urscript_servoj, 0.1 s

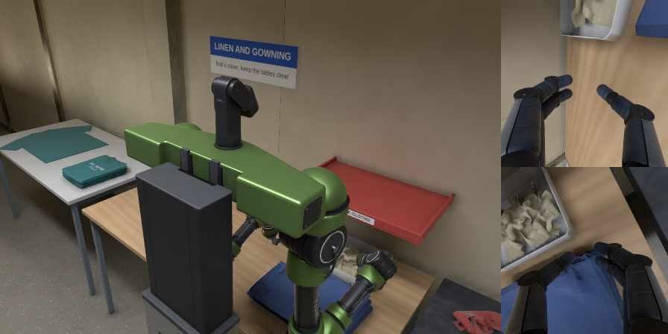R joints 10 -3 118 44 -79 98, 550 -218 146, 48 -1 -88, -33 -93 -17, 28, tips 0 -23 146, 12 22 147, -12 22 146. L joints -3 -1 117 0 -103 4, 575 200 143, 80 1 -60, -60 -2 -80, 35, tips 0 27 146, 12 -25 147, -12 -25 147. Torso joints 633. Base. Camera -557 -583 1107, 68 59 -43, 66 -75 1
servoj([0.1775, -0.0532, 2.0667, 0.7670, -1.3863, 1.7119]) # right
rq_move(198) # right
set_thumb([0.000, -0.023, 0.146]) # right
set_index([0.012, 0.022, 0.147]) # right
set_middle([-0.012, 0.022, 0.146]) # right
servoj([-0.0595, -0.0116, 2.0344, -0.0067, -1.7945, 0.0748]) # left
rq_move(184) # left
set_thumb([0.000, 0.027, 0.146]) # left
set_index([0.012, -0.025, 0.147]) # left
set_middle([-0.012, -0.025, 0.147]) # left
set_torso([0.633])
set_base([0.000, 0.000, 0.0000])

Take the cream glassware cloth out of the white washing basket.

servoj([0.1534, -0.0465, 2.0371, 0.7811, -1.3559, 1.6383]) # right
rq_move(197) # right
set_index([0.012, 0.023, 0.147]) # right
servoj([-0.0579, -0.0050, 2.0178, 0.1314, -1.7553, 0.2582]) # left
rq_move(182) # left
set_index([0.012, -0.026, 0.147]) # left
set_middle([-0.012, -0.026, 0.147]) # left
set_base([0.000, 0.000, 0.0002])
